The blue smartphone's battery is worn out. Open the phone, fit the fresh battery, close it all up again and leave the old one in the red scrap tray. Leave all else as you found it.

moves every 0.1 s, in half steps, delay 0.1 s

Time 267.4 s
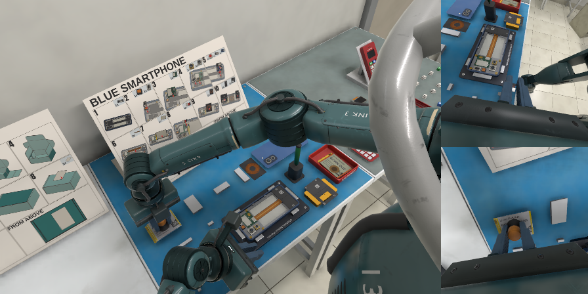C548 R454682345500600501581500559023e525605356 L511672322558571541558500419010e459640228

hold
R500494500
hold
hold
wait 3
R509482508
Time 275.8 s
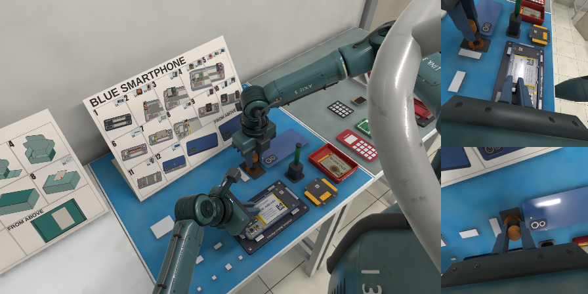C548 R514679390500600500581500558023e583595392 L512678352558571541558500419010e467640255

L500504500
hold
L500504500
L500506500
hold
L498506499499502502500
hold
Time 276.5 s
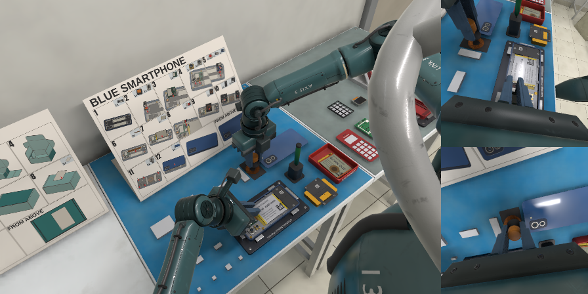C548 R514679390500600500581500558023e583595392 L512679352558570541558500419010e468640255

L497506500499500502500
hold
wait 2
R498512499 L497506500499500502515
R497522497 L497504500499500502503
R497524497500498500500
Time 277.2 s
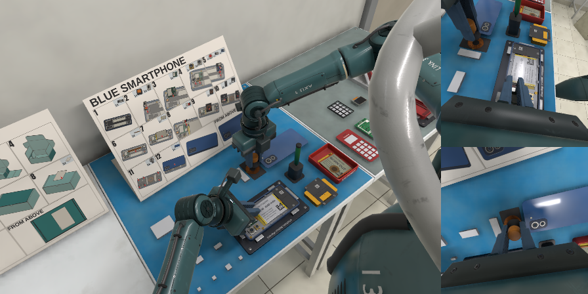C548 R514680390500600500581500558023e583595392 L512679352558571541558500418014e468640256

R500518497
R501516498
R500514500
R499510502
L500502500
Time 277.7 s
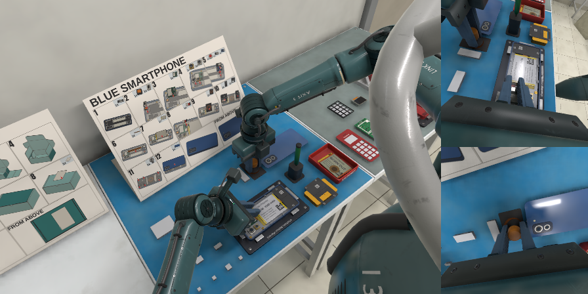C548 R514684389500600500581500559023e582597391 L512679352557571541558500418013e468640256

R502504501 L500500500
R500498500 L500498500
R500492500 L500496500
R500488500 L500492500
R500490500 L497482495
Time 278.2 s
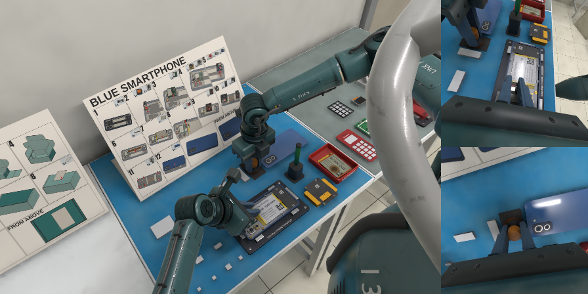C548 R514684389500600500581500559023e582597391 L512679352557571540558500418013e467640256

L487474487499500502500
L463472464497500503500
L437474442496500505500e455480444
L420482428496500505500e453476429
L417490425496500505500
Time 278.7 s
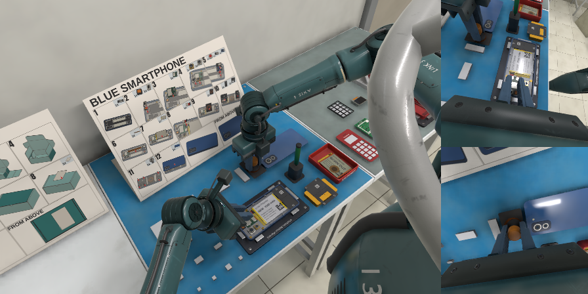C548 R514683389500600500581500559023e582596392 L504673345556573540558500419013e461637249

L421496429496500505500
L429498438496500505500
L452500457497502503500
L474502475
L489502491
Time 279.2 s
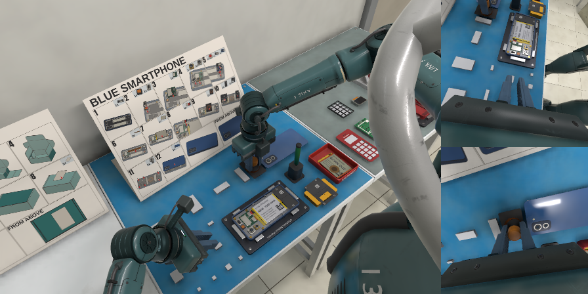C548 R514683389500600500581500559023e582596392 L485671328552576537558500418013e453632232

L497502497
hold
hold
R501480496
R504462485502500501500
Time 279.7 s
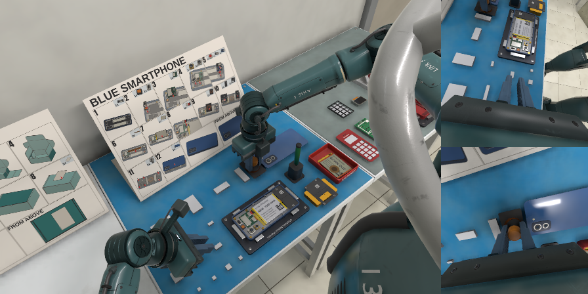C548 R514682389500600500581500559023e582596392 L484672327553576537558500418013e453632231

R510458454
R516470419502502501500
R519482396503502503500
R519492390
R519500393502500501500
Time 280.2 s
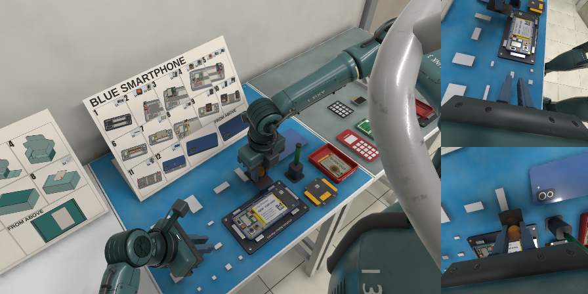C548 R517674371498600503581500558023e585593392 L484672327553576537558500418013e453632231

R518504403502502501500e471506497
R514508431
R509508461
R506508484500500500500
hold
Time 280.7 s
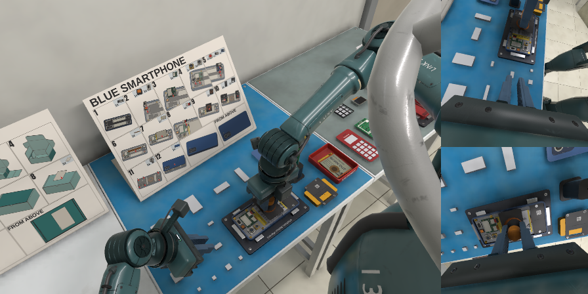C548 R521676353497600504582500558023e580595391 L484672327553576537558500418013e453632231

R500500500
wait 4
R502506501
R502514501500498500500
R502514501
R500508500
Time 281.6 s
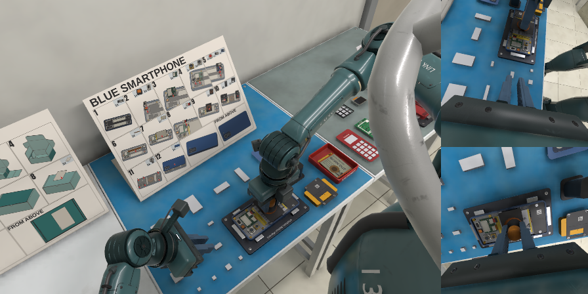C548 R521677353497600504581500558023e580596391 L484672327553576537558500418013e453632231

R503504497
R504502495
R503502497498500499500
R501504498495500496500
R500508500494500495500
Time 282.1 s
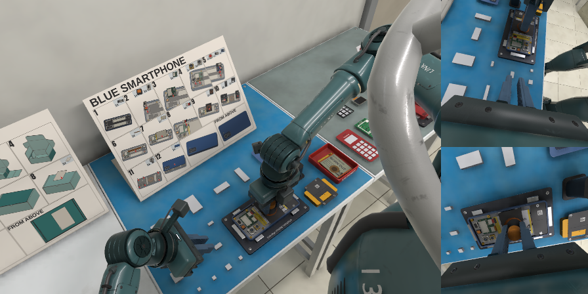C548 R522678353497600503581500558023e580597391 L484672327553576537558500418013e453632231

R500510500495500496500
R500508500497500497500
hold
R499510502
R499514502
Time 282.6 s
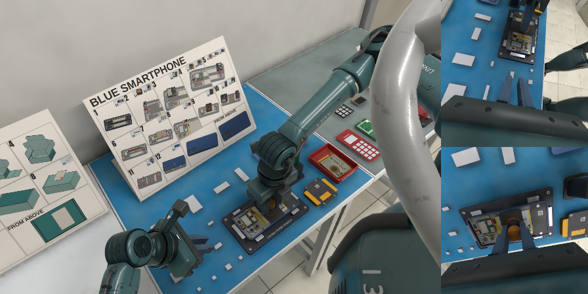C548 R521679353500600500581500558023e580597391 L484672327553576537558500418013e453632231

R500518503
R500520503501500498500 L499500502
R499522502507500488500
R500520500516500477500
R498520499522500471500
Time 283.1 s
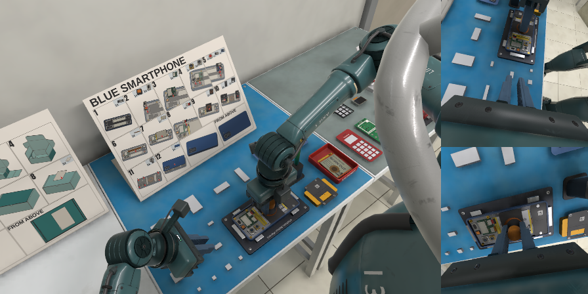C548 R521679353505600504581494558023e574597390 L484671327553577537558500418013e453632231

R498520499520500470500
R500522500514500480500
R500520500
R503506500
R506490502
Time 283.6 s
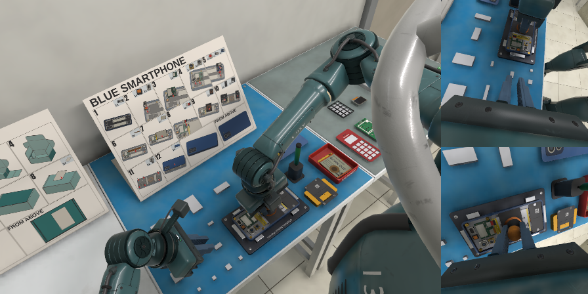C548 R521678352521597516579474556023e564597388 L484671327553576537558500418013e453632231

R519476508497500500500
R536464517495500506500
R563476527493502512500
R587492536490500515500
R597504540487500515500
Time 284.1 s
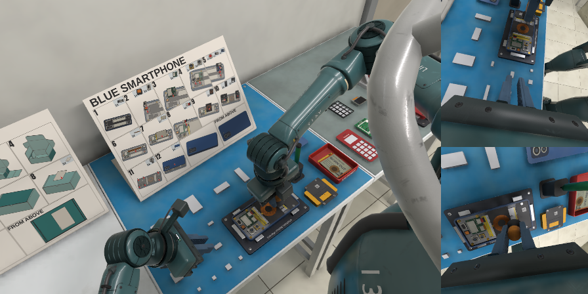C548 R529673356516598512580479557023e576593391 L484671327553576537558500418013e453632231

R597510540487500515500
R592516540490500515500
R584520539491500514500
R559516529494500508500
R533510517496500505500
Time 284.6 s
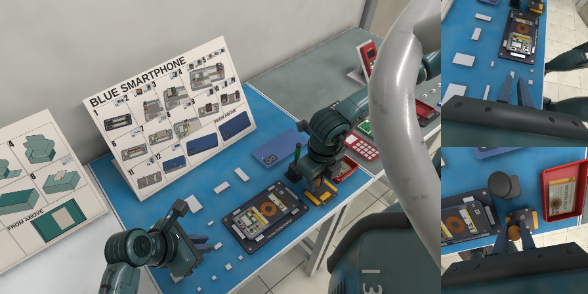C548 R553676366502600502581497558023e617591387 L484671327553576537558500418013e453632231

R512504507
hold
hold
hold
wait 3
R499510502 L500500500500500500540
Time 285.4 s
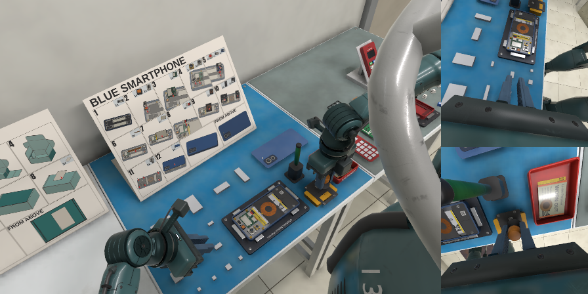C548 R557677368500600500581500558023e624590384 L484671327553576537558500418013e453632231

R497518503 L500500500500500500540
R496518502 L500500500500500500540
R496514502500498500500 L500500500500500500540
R497514503 L500500500500500500540
R499514502 L500500500500500500540
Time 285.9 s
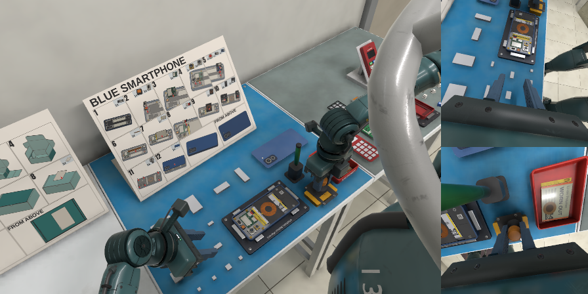C548 R557681369500600500581500559023e621591385 L484671327553576537558500418049e453632231

R499510502 L500500500500500500540
R500506500 L500502500500500500540
R500500500 L500502500500500500533
R500494500
R500490500
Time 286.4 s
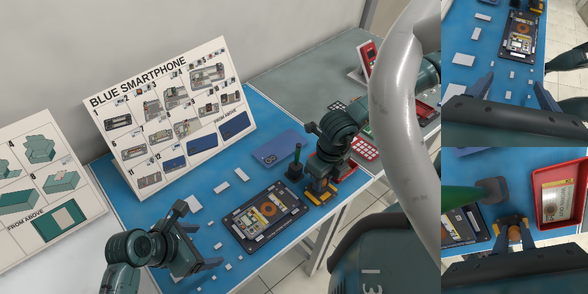C548 R556681369500600500581500559023e621592385 L484672327553576537558500418089e453632231

R500486500
hold
hold
hold
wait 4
R492482494
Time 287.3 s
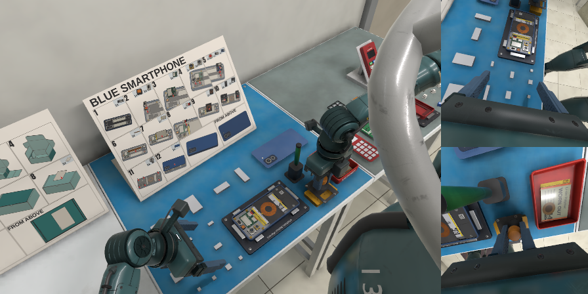C548 R556679369500600500581500559023e622591385 L484672327553576537558500418100e453632231

R477466486498500499500
R444468474e438492527
R413482464497502497500
R394492458
R391498453497500497500
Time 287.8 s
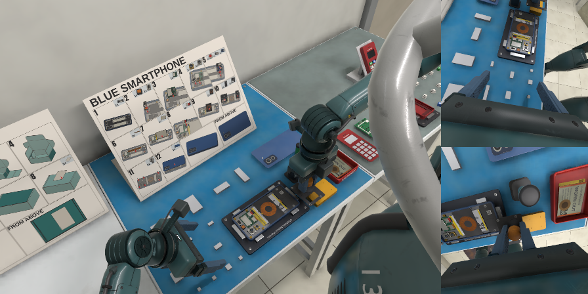C548 R543673363502600499581499558023e610590389 L484672327553577537558500418100e453632231

R392502451
R396504452498500499500
R402508452498502499500
R412510452e395510480
R436508465497500500500e429508482
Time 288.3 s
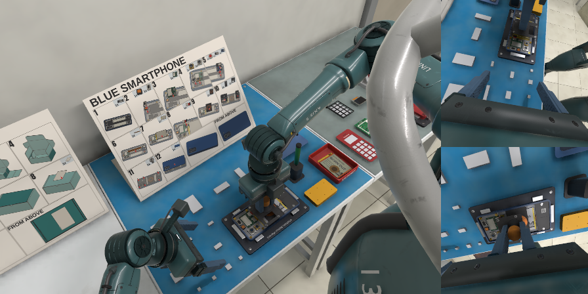C548 R516675350504600497582498558023e576594391 L484672327553577537558500418100e453632231

R464506480e461506488
R486504491
hold
hold
hold
hold
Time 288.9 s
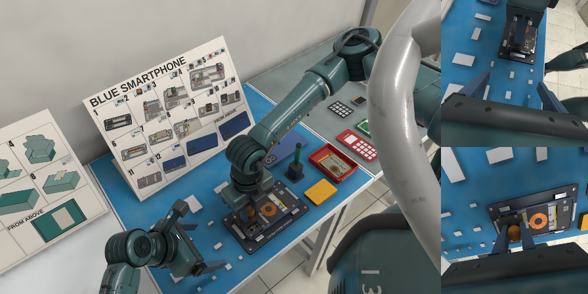C548 R509676346504600496581499558023e565595388 L484672327553576537558500418100e453632231

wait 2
R502506504
R503510505
R503510505
R503508503
hold
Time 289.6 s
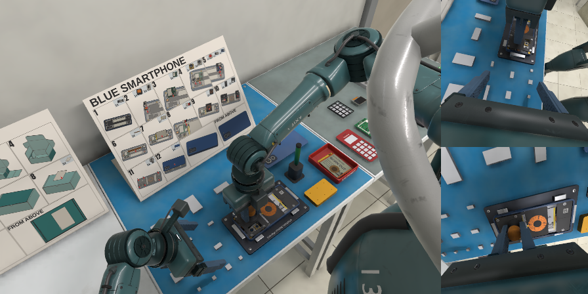C548 R509677347504600496581499558023e566596388 L484672327553576537558500418100e453632231

hold
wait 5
R498500499
R497500497
hold
R497502500
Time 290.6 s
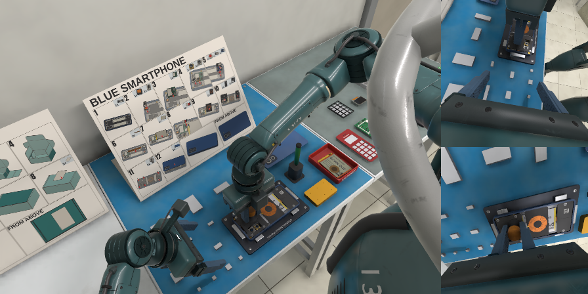C548 R509678347504600496581499558023e565596388 L484672327553576537558500418100e453632231

hold
hold
R497500500
hold
R497500500
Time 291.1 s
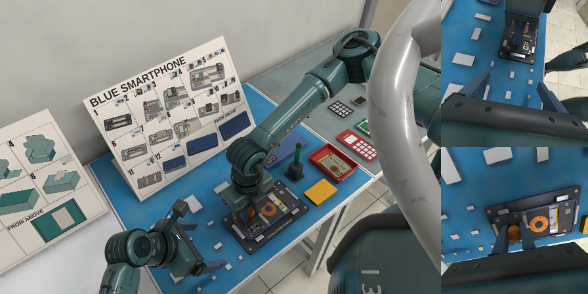C548 R509678347504600496581499558023e565597388 L484672327553576537558500418100e453632231

R497498500
R496498502
R496500502
hold
hold
hold
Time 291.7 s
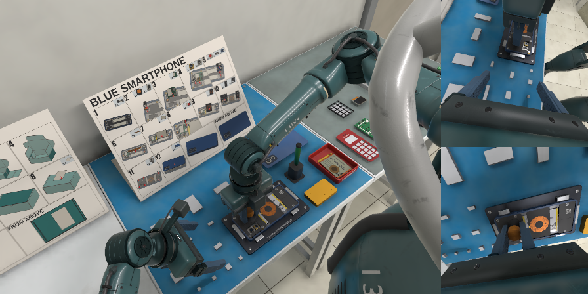C548 R508678347505600496582499558023e564597388 L484671327553577537558500418100e453632231

R497502503
R497502503503498503500
hold
R497504503503500503500
R496504502502500504500
R497504503502500504500
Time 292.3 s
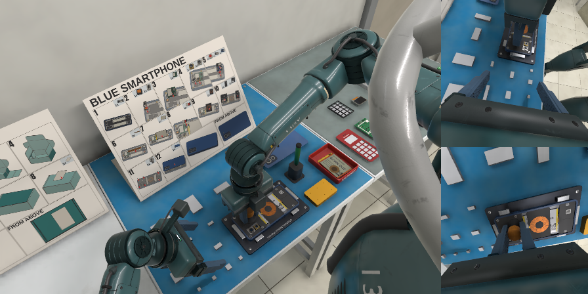C548 R508679347503600498581499558023e564597388 L484671327553576537558500418100e453632231

R499502502502500504500
R499502502505500504500
R499504502
R499504502
R499506502500500503500
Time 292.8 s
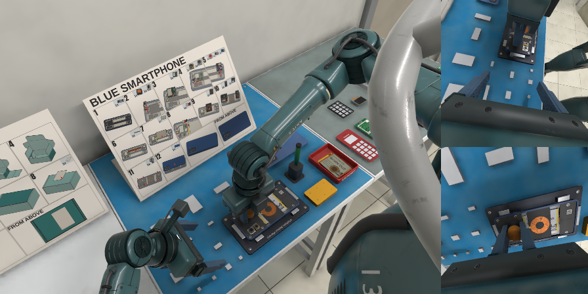C548 R508679347501600500582499558023e565597388 L484671327553576537558500418100e453632231

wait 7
R500508503
R500510503
R500514503
R502516501
R503518503
R503520503503498497500
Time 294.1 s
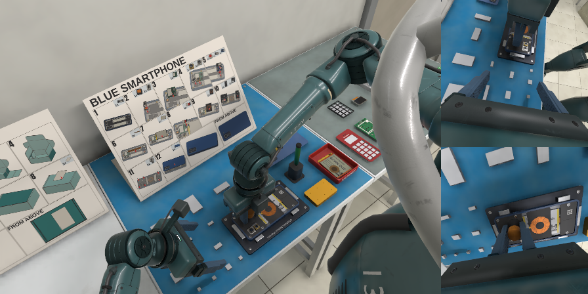C548 R508679347500600500582500558023e565597388 L484671327552577537558500418100e453632231

R502518501509498486500
R502518501516500477500
R502516501522500471500
R500516500520500470500
R500518500515500479500
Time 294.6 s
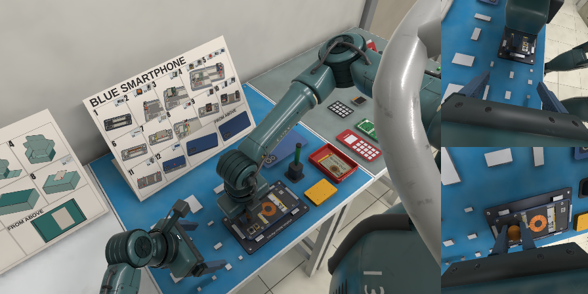C548 R508678347514598511580482557023e557596385 L484671327552577537558500418100e453632231

R500518503
R502502501
R502486504
R505470519496500505500
R508462540491500511500
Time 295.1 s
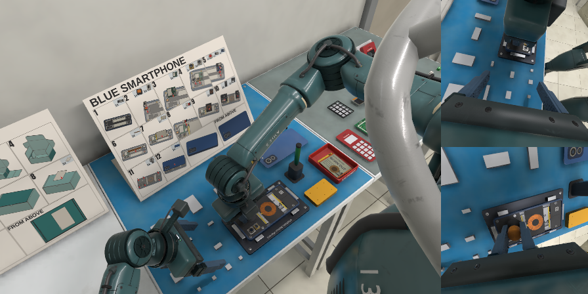C548 R508675348519597515579476557023e553594383 L484672327553576537558500418100e453632231

R515474570485500518500
R520490592482500524500
R525498601484502523500
R530502601487502518500
R539504603
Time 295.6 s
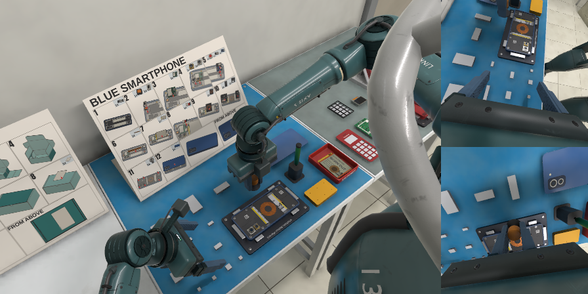C548 R513672368503600502582497558023e575592391 L484671327553576537558500418100e453632231

R546504607e570492504
R548502605e557490501
R547502602e551494498
R553506596e547496497
R559512591
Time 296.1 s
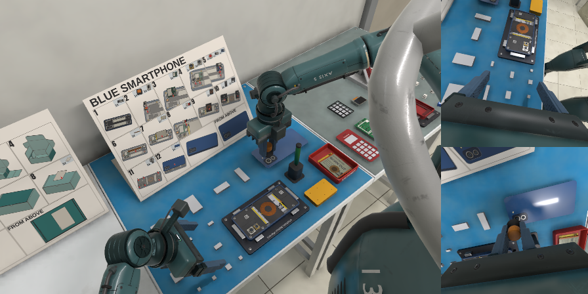C548 R525672395500600500582500558023e594590392 L484671327553576537558500418100e453632231

R566518576
R567522556
R554520535
R531512519
hold
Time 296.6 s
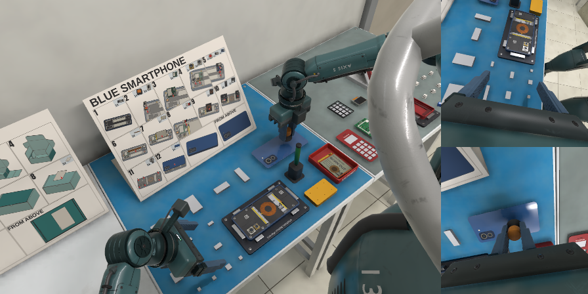C548 R541677411500600500582500558023e606591390 L484671327553576537558500418100e453633231

R503502503
R500500500
hold
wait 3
R498512499
R498522496
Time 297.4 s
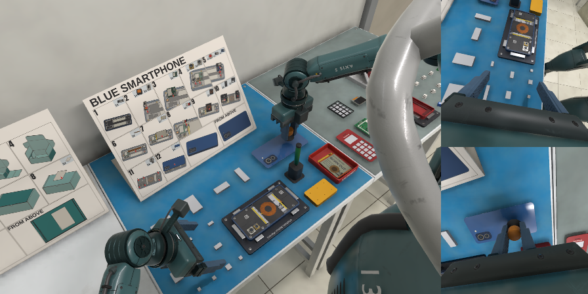C548 R541677412500600500582499558023e606591390 L484672327553576537558500418100e453633231

R498524496
R497516500
R500516500
R500514500
R500510500
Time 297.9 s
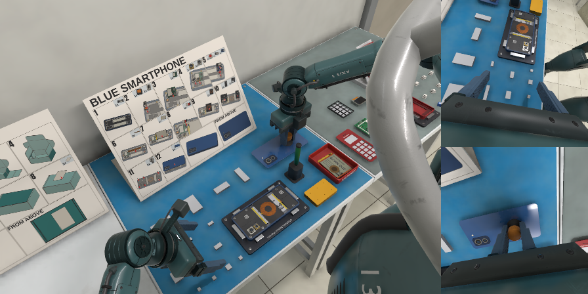C548 R541682411500600500582499558023e604593391 L484671327553576537558500418100e453632231

R500506500499500502514
R500504500499500502509
R501500498500500500500
hold
R500494500
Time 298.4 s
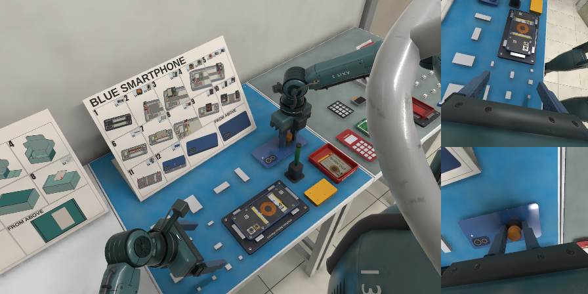C548 R541683411500600500582500558032e605593390 L484672327553576537558500418100e453633231

R502480501
R500458500
R501428496
R500404487e528468495
R503398471e532468493
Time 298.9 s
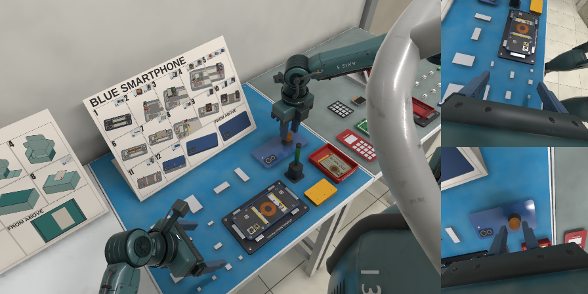C548 R541671410500600500582500558032e608591390 L484672327553576537558500418100e453633231

R504404454e533474489
R506422434e527484489
R504440417e523488491
R503470406e515494494
R503494406
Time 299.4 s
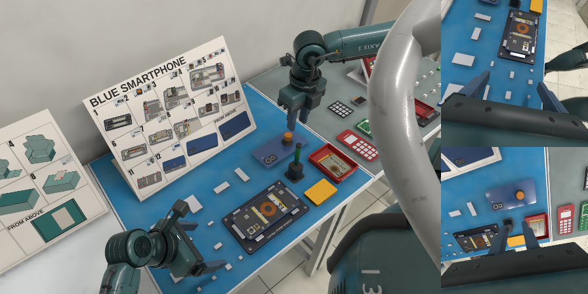C548 R542650394500600501582500558032e616584387 L484672327553576537558500418100e453632231

R502506432
R501504462
R499502483
hold
hold
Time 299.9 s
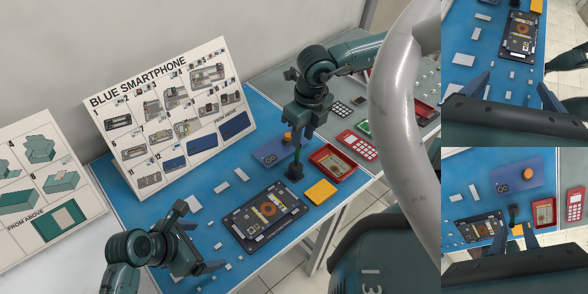C548 R542651382500600500582500558032e617584387 L484672327553576537558500418100e453632231

hold
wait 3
R499518502
R497538500
R497562500501498498500
R494574500
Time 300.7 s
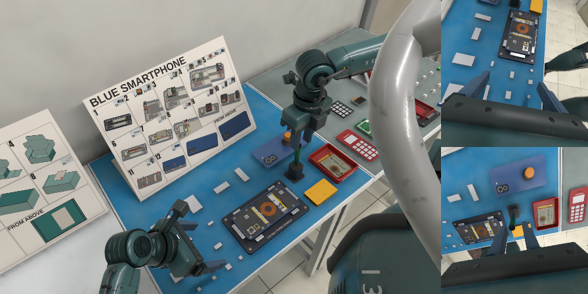C548 R542656382500600500582500558032e615586388 L484672327553577537558500418100e453632231

R496574499
R494562498
R497544497
R500528500
R500512500
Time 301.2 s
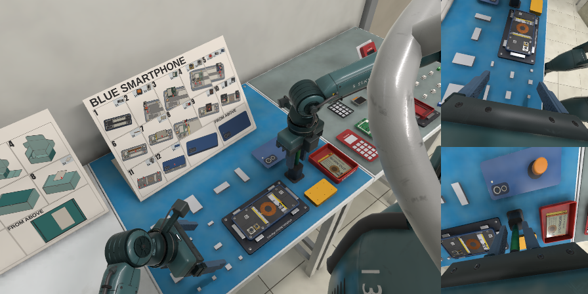C548 R541671381501600501581499558032e610590389 L484672327553577537558500418100e453632231

R500504500
hold
R500500500501500498468
hold
hold
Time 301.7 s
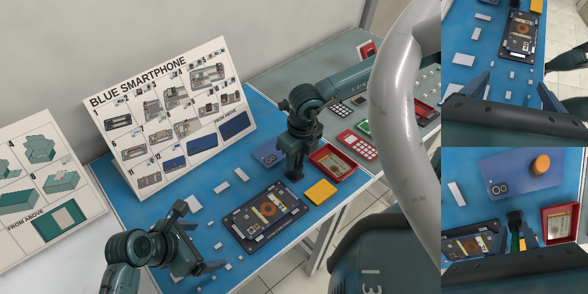C548 R541673381501600501581498558022e610591389 L484672327553576537558500418100e453632231

hold
hold
hold
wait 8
R497480497
R498460499
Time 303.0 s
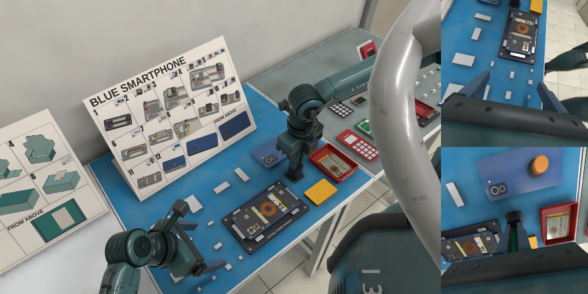C548 R541673382502600502581498558012e610590389 L484672327553577537558500418100e453632231

R498440499e515478497
R494432495499500502500e510476498
R466448482e478484508
R438472469497500503500e443492515
R444492474
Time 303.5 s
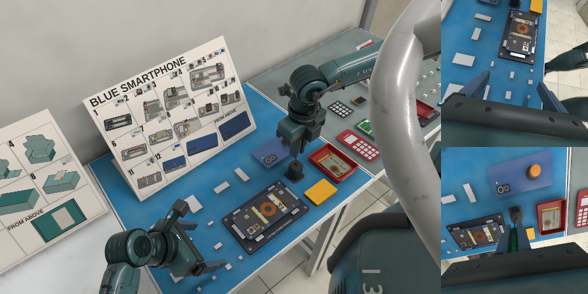C548 R539660380501600501581499558012e610586389 L484671327553577537558500418100e453632231

R466498485499500502500
R488500493
R497500497
hold
hold
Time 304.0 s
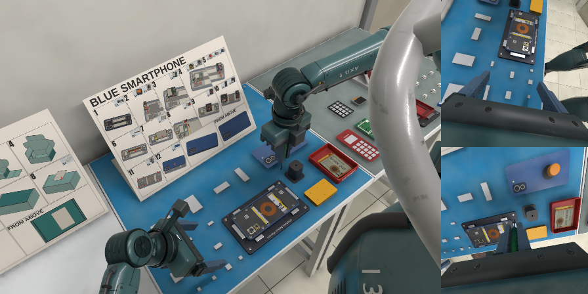C548 R530659376500600500581500558012e602586391 L484672327553576537558500418100e453632231

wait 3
R494500495500486500500
R486500488500474500500
R478500479500468500500
R469502472500466500500
R460506464500466500500
